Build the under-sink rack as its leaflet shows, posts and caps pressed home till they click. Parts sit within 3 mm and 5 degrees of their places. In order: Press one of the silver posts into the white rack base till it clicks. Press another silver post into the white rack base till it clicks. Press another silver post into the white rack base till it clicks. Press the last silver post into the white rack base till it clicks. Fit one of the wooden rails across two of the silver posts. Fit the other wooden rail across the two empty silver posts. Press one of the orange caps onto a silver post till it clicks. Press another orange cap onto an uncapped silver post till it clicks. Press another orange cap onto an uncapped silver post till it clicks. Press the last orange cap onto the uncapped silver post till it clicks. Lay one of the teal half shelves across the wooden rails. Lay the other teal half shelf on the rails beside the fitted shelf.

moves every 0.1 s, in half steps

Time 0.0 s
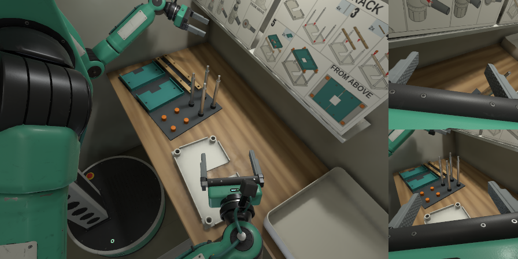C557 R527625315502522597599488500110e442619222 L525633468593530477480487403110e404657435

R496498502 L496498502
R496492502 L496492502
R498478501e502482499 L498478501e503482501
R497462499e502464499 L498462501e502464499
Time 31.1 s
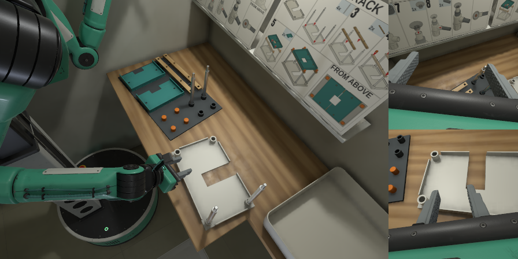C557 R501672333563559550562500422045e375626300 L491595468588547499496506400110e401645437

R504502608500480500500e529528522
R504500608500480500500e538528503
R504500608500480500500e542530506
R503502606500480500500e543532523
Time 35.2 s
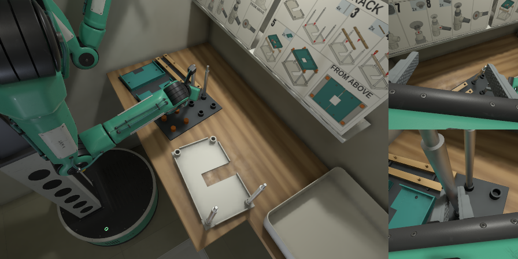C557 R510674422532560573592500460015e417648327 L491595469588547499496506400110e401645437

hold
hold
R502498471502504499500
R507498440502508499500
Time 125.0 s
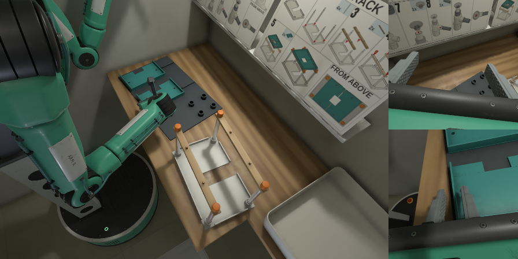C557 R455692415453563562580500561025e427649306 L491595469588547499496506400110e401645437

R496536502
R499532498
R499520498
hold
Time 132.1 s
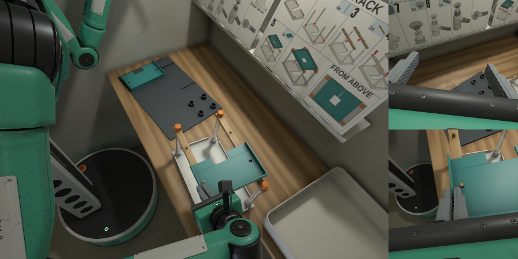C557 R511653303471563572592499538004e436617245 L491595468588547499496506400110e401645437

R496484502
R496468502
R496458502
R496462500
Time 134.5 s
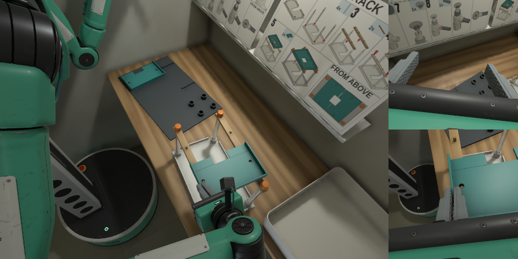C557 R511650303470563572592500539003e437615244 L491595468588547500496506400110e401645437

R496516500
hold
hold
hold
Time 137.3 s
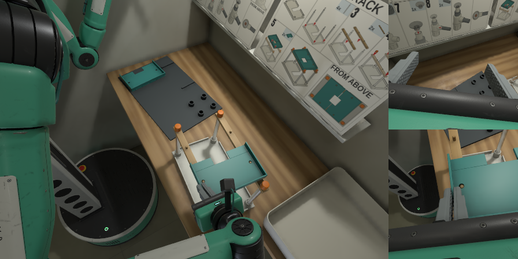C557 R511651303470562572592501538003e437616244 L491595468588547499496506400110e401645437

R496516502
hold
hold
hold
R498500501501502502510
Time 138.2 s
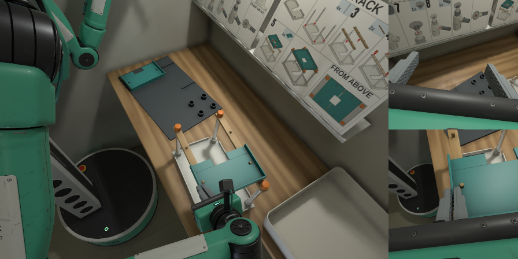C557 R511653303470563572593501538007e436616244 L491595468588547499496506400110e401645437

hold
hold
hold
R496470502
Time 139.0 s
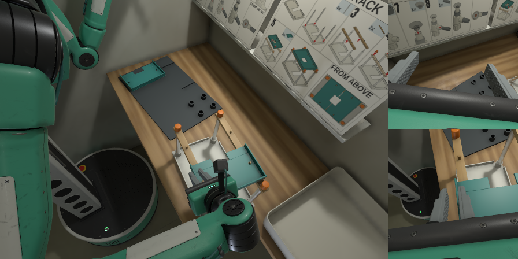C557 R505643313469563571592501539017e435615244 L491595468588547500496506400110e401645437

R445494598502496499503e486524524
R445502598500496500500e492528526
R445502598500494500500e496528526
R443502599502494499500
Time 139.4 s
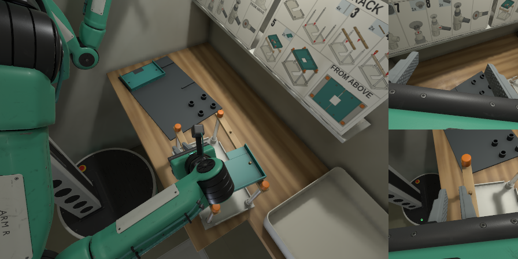C557 R494643333466563570590501543020e433620248 L491595468588547500496506400110e401645437

R444502601502496499504
R443504599500496500500
R443506599500494500500e509536540
R445512598e507540550
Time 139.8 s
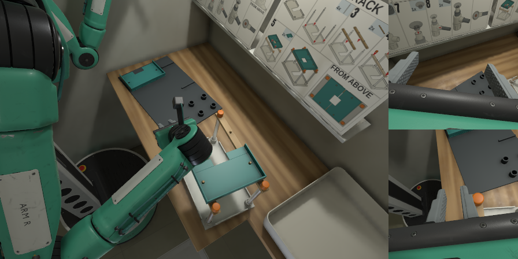C557 R483645354464563569589501546024e434626255 L491595468588547500496506400110e401645437

R447516598502496499500e504542553
R447522598502496499500e503542557
R446526596500494500503e501542563
R446532596500494500500
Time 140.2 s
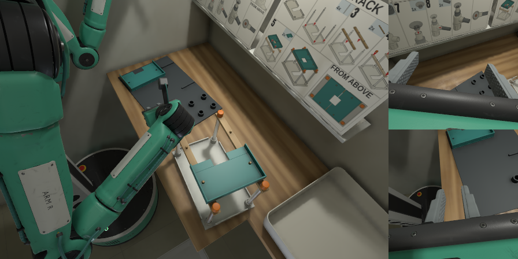C557 R472650374461562568587500549027e434635267 L491595468588547500496506400110e401645437

R448536595
R449540592500496500500
R450544590500496500500
R450546590500494500500
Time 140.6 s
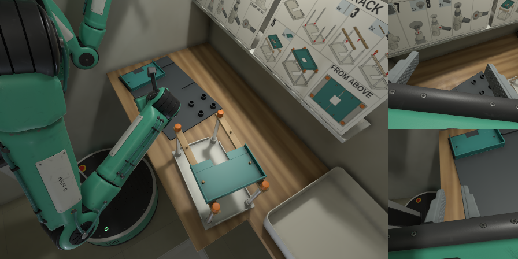C557 R461658394459562566585501552027e433642281 L491595468588547500496506400110e401645437

R450546590500494500500
R450544590502496499500
R449546588502496499500
R449546588500496500500
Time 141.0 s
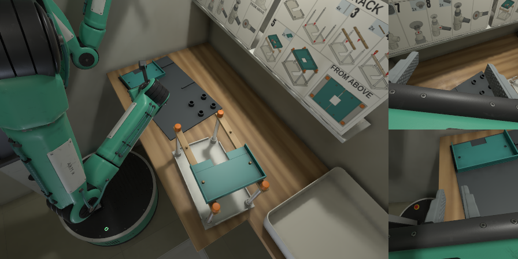C557 R451668413456562565583500556027e429647296 L491595469588547500496506400110e401645437

R452546589500496500500
R452544589500496500500
R452544589500496500500
R451544587500494500500
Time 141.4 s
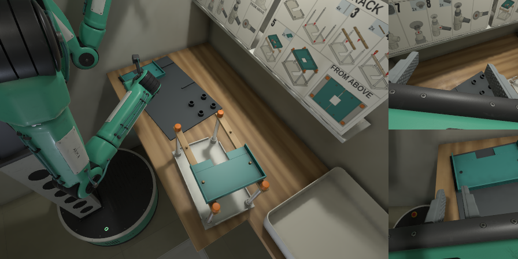C557 R441678432454562564581501559027e427649311 L491595469588547500496506400110e401645437

R452542584
R461536570499496498500
R470526550
R485514526
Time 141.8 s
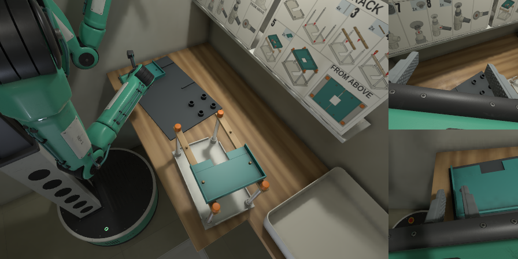C557 R433685446452562562579500561027e425649324 L491595469588547499496506400110e401645437

R494504507
hold
hold
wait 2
R501498497
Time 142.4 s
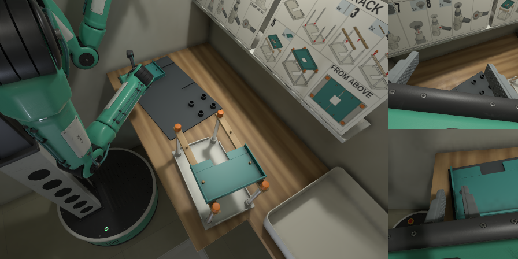C557 R433685446453562562580500561027e425649325 L491595469588547499496506400110e401645437

R502500495
hold
hold
hold
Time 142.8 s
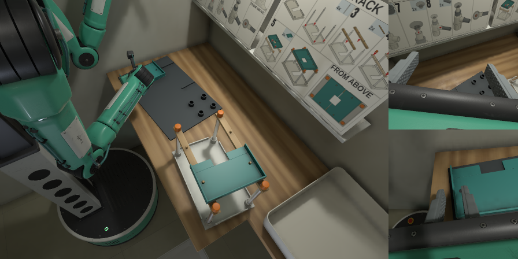C557 R433685445453562562580500561027e425649325 L491595469588547499496506400110e401645437

R492516506
R487532510
R488540507
R493538505
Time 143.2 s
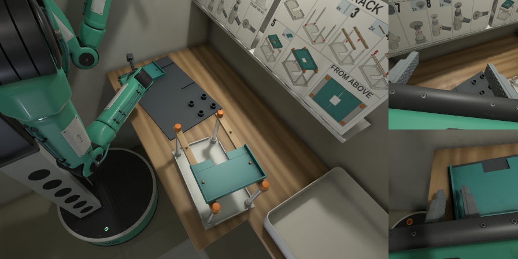C557 R432691447452562562579500561027e425649326 L491595469588547499496506400110e401645437

R496536502
R499532498
R499520498
R499506498
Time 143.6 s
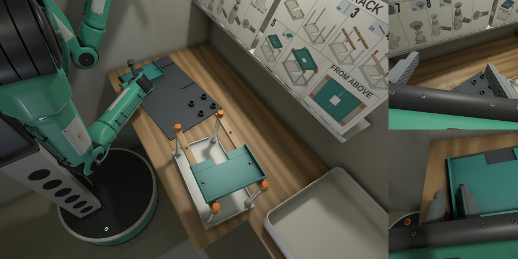C557 R431697447452562562580500561027e425649327 L491595469588547499496506400110e401645437

hold
R499498498500500500473
hold
hold
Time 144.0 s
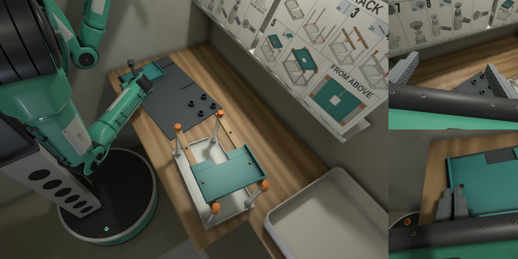C557 R431697447452562562580500561004e425649327 L491595469588547499496506400110e401645437

R499498498
R499494498
R499476498
R499456498
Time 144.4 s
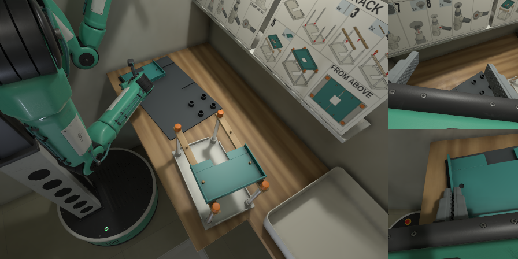C557 R431696447452562562579501561003e425649327 L491595469588547499496506400110e401645437

R499448498502500499500
R497452499
R497470499
hold
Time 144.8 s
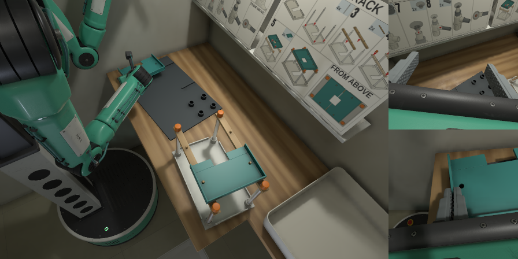C557 R431687447453562562580500561003e424649327 L491595469588547499496506400110e401645437

R499498498
hold
R503496497502498499500
R510488487502490499500
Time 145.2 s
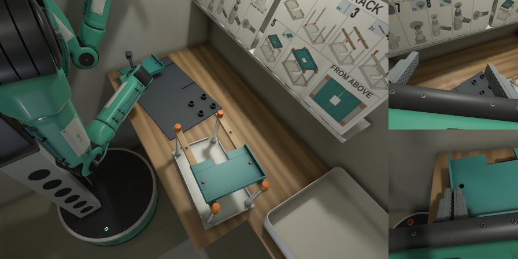C557 R431687447452562562579500562003e424649327 L491595469588547499496506400110e401645437

R518480477502480499500
R527472466500470500500
R531468460500464500500
R534464459500462500500
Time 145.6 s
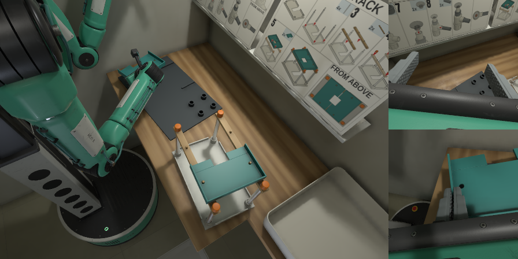C557 R437681440439562550563500577003e435650326 L491595469588547499496506400110e401645437

R535464456500460500500
R537464455500460500500
R535464456502460499500
R537464455500460500500
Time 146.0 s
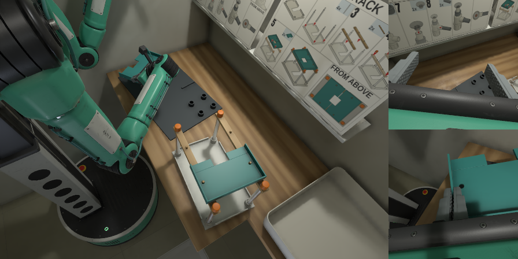C557 R445674431428562531539499592003e450649328 L491595469588547499496506400110e401645437

R537464455500460500500
R537464455500460500500e592478505
R537464455502460499500e610468497
R541464454500460500500e618458496
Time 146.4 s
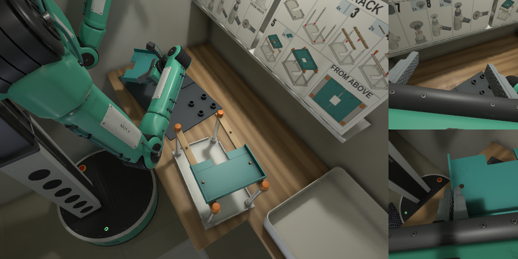C557 R454667422422562509511499599003e469644328 L491595469588547499496506400110e401645437

R539464454500460500500e611452499
R539464454500460500500e606446502
R539464454500460500500e599442502
R542464455500462500500e594438505
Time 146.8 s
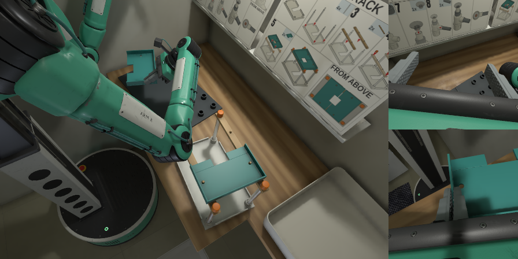C557 R462660413423562486482500598003e491634328 L491595469588547499496506400110e401645437

R542464455500462500500e588434507
R542464455500460500500e583430509
R542466455500460500500e575428511
R542466457500462500500e568424511
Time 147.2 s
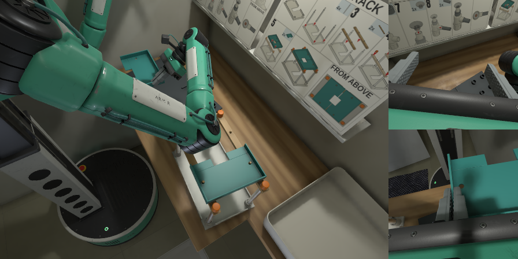C557 R472653403430562465455500589003e508620329 L491595469588547499496506400110e401646437

R544466457500462500500e564422511
R544466457500460500500e558422514
R544468457500460500500e554422513
R544472457500460500500e547422512
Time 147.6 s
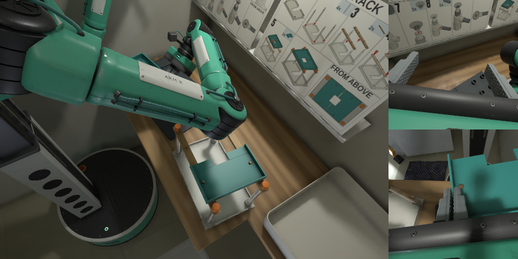C557 R482647394443562447432500573003e520603331 L491595469588547499496506400110e401645437

R546476456500462500500e542420512
R549478457500462500500e538420512
R549480457502460499500e533420512
R549484457502460499500e529422511
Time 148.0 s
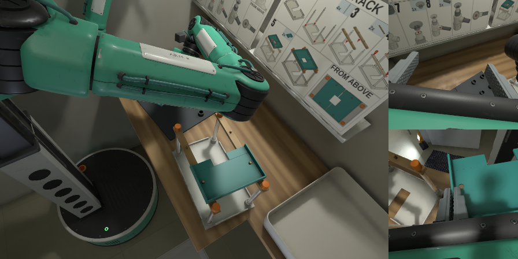C557 R492643385460563433414500550003e528587333 L491595469588547499496506400110e401645437

R550486459500460500500e525420513
R550488459500462500500e521422513
R550490459500462500500e517420514
R551494458499460498500e514424511
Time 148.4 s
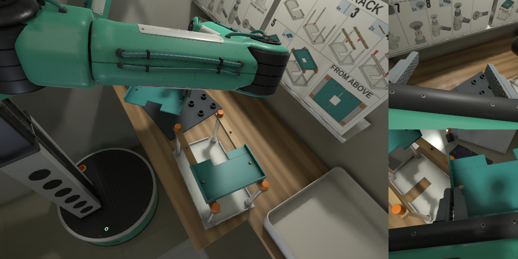C557 R503641376481562424403500525003e533570335 L491595469588547499496506400110e401645437

R553496457499460498500e510426513
R554500459500462500500e507428510
R554502459500462500500e504442505
R552504460500460500500e504464489
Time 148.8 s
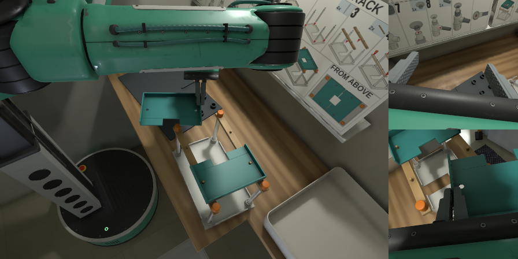C557 R515642367503562422400500496003e535556336 L491595469588547499496506400110e401645437

R552504460500460500500e505478476
R554504459500462500500e504484474
R551504462500464500500e504480474
R540504467500468500500
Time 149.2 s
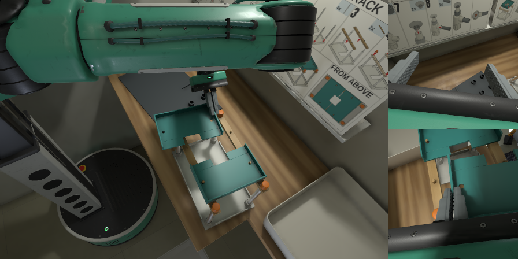C557 R527643359524563426405500469003e536551331 L491595468588547499496506400110e401646437

R530500478500476500500
R515500489500488500500
hold
hold
hold
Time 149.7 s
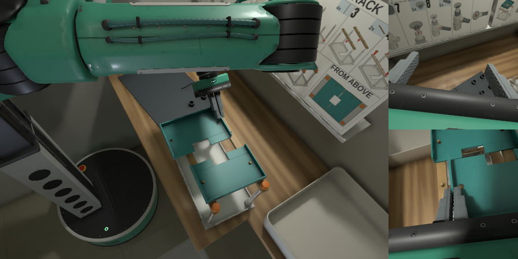C557 R530643357530563428408500462003e536549328 L491595468588547499496506400110e401646437

R497498499
hold
R496498500
hold
R496496500
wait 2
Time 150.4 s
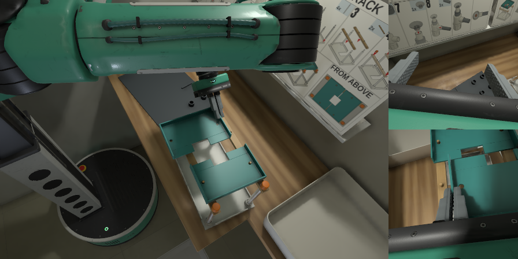C557 R530643357530563428408500462003e536549328 L491595468588547499496506400110e401646437

R523506497498500501500
R547512492496500502500
R558516488
R552514488498500501500
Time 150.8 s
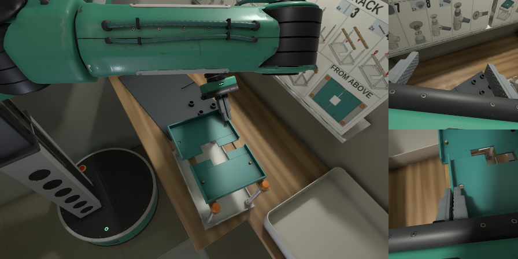C557 R538646356529562427408499462003e536550327 L491595468588547499496506400110e401646437

R530516493
R508518499
R498522501
R496522500
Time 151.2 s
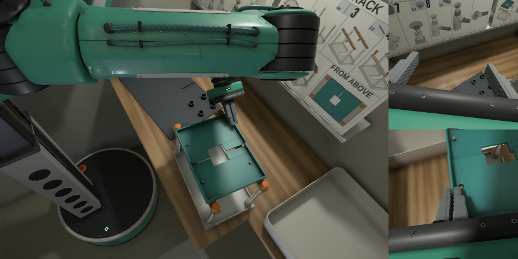C557 R542650355529562427407498462003e536553327 L491595468588547499496506400110e401646437

R496514500
hold
hold
R498498501500500500510
